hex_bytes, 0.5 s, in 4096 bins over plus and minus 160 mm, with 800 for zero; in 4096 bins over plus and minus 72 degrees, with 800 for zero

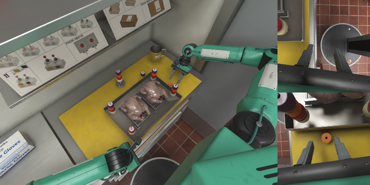R 234 767 564, -27 90 -33, -76 1 65, 48. L -11 764 111, 36 90 24, 56 0 -83, 49. Base. Camera 856, 0 86 52, 100 0 0

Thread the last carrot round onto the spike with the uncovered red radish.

7868218627CB8018739078008008008008008008D6800800800
